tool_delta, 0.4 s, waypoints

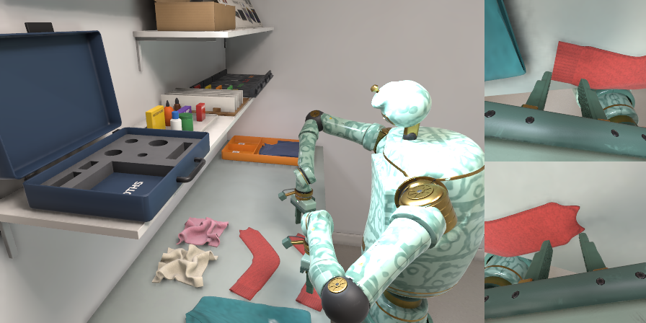R 234 735 1137, 1 100 0, -38 1 92, 41. L 214 732 804, 2 100 -1, 52 0 85, 41. Base. Camera 1606, 0 38 92, 100 0 0

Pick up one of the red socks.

R511485546500501500500 L504512551500501499500
